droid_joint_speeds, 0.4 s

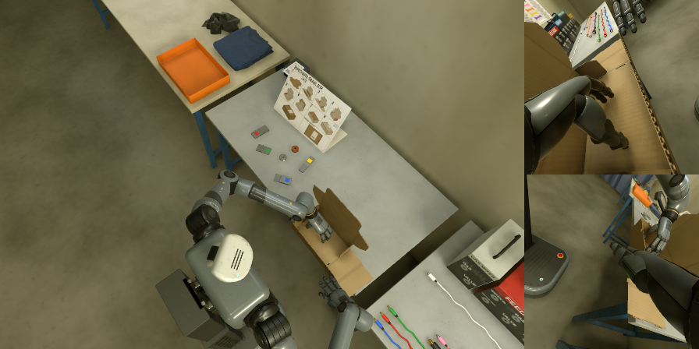R joints -17 63 -8 126 85 -63 -59, 364 -275 837, 0 -1 -100, 18 98 -1, 29, tips 60 102 74, 33 142 97, 6 153 102, -22 145 97. L joints 40 43 -62 101 68 -48 -21, 511 16 823, -1 -1 -100, -23 97 0, 83, tips 17 3 124, 28 -96 125, 6 -97 125, -17 -97 121. Torso joints 699. Base. Camera 24 -288 2438, 26 39 -88, 80 -59 -3

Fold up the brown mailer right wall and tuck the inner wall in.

[0.03, -0.01, -0.02, -0.02, 0.00, -0.01, 0.00, 0.72, 0.000, 0.002, 0.000, 0.000, 0.000, 0.000, 0.000, 0.000, 0.000, 0.000, 0.000, 0.000, 0.01, -0.08, -0.02, -0.14, -0.04, 0.04, 0.02, 0.13, 0.000, 0.000, 0.000, 0.000, 0.000, 0.000, 0.000, 0.000, 0.000, 0.000, 0.000, 0.000, 0.000, 0.000, 0.000, 0.000]
